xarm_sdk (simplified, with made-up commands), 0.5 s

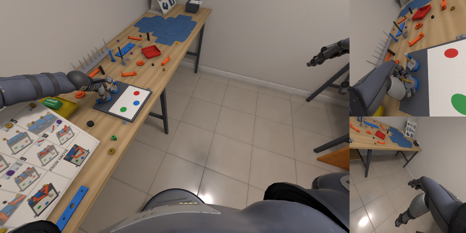R 379 -479 1128, 0 0 -100, 100 0 0, 96, tips 15 -12 123, 21 106 124, 4 106 125, -13 107 122, -28 104 102. L 674 278 839, 0 0 -100, -100 -2 0, 18, tips 16 -23 124, 15 -68 126, 7 -45 63, -11 -43 56, -22 -42 51. Base. Camera 121 -10 1395, 55 -8 -83, -14 -99 0
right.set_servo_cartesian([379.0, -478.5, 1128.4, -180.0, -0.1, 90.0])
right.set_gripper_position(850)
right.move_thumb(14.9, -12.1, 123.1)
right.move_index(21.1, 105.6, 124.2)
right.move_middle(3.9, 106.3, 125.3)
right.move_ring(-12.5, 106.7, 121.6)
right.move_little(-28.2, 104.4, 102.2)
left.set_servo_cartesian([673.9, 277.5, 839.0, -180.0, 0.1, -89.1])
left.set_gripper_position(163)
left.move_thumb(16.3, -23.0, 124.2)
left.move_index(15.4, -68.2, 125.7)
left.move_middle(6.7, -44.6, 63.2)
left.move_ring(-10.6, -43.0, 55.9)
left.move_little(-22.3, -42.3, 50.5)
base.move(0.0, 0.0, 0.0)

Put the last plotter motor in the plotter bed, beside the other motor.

right.set_servo_cartesian([379.0, -478.7, 1128.3, -180.0, -0.1, 90.0])
right.move_thumb(14.9, -12.0, 123.1)
left.set_servo_cartesian([673.6, 277.3, 839.4, -180.0, 0.1, -89.1])
left.set_gripper_position(254)
left.move_thumb(15.1, -17.2, 124.3)
left.move_index(15.3, -76.9, 125.7)
left.move_middle(6.7, -44.6, 69.2)
left.move_ring(-10.6, -43.0, 59.9)
left.move_little(-21.3, -39.3, 53.5)
